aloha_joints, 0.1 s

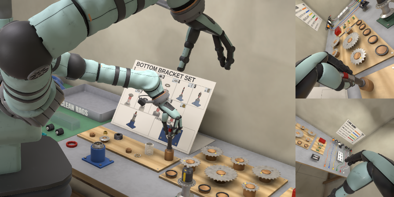R joints 49 131 -22 105 150 -87 37, 331 -431 588, 0 0 -100, 100 0 0, 81, tips 13 -10 103, 18 89 104, 3 90 105. L joints 56 36 -50 48 103 -57 -25, 618 224 118, 0 0 -100, -70 72 0, 10, tips 13 -25 105, 21 -47 107, 5 -49 106. Torso joints 373. Base. Camera -165 -1240 858, 40 85 -35, 91 -41 5
[0.977, 0.636, -0.875, 0.831, 1.804, -0.995, -0.428, 0.12, 0.013, -0.025, 0.105, 0.021, -0.047, 0.107, 0.005, -0.049, 0.106, 0.854, 2.283, -0.381, 1.831, 2.612, -1.510, 0.654, 1.00, 0.013, -0.010, 0.103, 0.018, 0.089, 0.104, 0.003, 0.090, 0.105, 0.373, 0.000, 0.000, 0.000]

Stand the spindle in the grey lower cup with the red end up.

[0.977, 0.635, -0.875, 0.829, 1.805, -0.995, -0.430, 0.00, 0.014, -0.037, 0.102, 0.020, -0.044, 0.104, 0.005, -0.047, 0.105, 0.853, 2.283, -0.380, 1.831, 2.611, -1.511, 0.655, 1.00, 0.013, -0.010, 0.103, 0.018, 0.089, 0.104, 0.003, 0.090, 0.105, 0.373, 0.000, 0.000, 0.000]
